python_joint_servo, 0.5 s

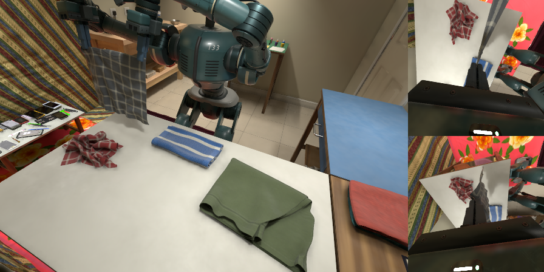R joints 128 70 -87 106 -66 108 -46, 380 -322 1073, 20 16 -97, -98 2 -20, 2. L joints 122 4 -79 85 110 -95 -2, 378 -88 1075, 20 -14 -97, -98 -4 -20, 2. Torso joints 254. Base. Camera 889 336 1275, -73 -27 -62, -40 91 7
right.servo_j([2.229, 1.225, -1.514, 1.851, -1.145, 1.882, -0.808])
right.gripper.move(0.002)
left.servo_j([2.122, 0.065, -1.376, 1.492, 1.917, -1.662, -0.029])
left.gripper.move(0.002)
torso.move(0.254)
base.move(0.000, 0.000, 0.000)

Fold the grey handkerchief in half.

right.servo_j([2.251, 1.318, -1.469, 1.950, -1.037, 1.966, -0.749])
right.gripper.move(0.004)
left.servo_j([2.124, 0.061, -1.321, 1.592, 1.994, -1.671, 0.097])
left.gripper.move(0.003)
